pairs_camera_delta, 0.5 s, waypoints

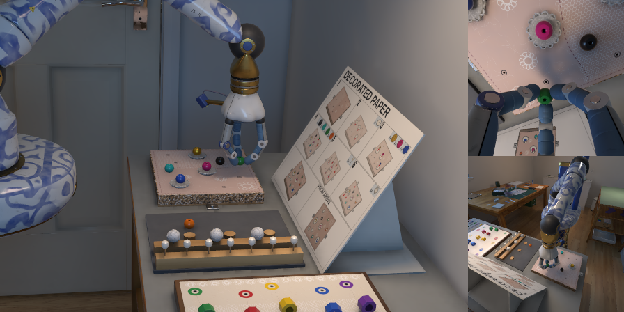R 14 2 1669, -5 93 37, 72 -23 66, 15, tips 0 -17 146, 13 7 146, -14 8 146. Base. Camera 1474, 5 -93 -37

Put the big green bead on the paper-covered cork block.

position x=+0 y=+20 z=+10 grip=-15 thumb thumb_x=+0 thumb_y=+5 thumb_z=-2 index index_x=-7 index_y=-4 index_z=-4 middle middle_x=+7 middle_y=-4 middle_z=-4 | base forward=+0 left=+0 turn_left=+0.0
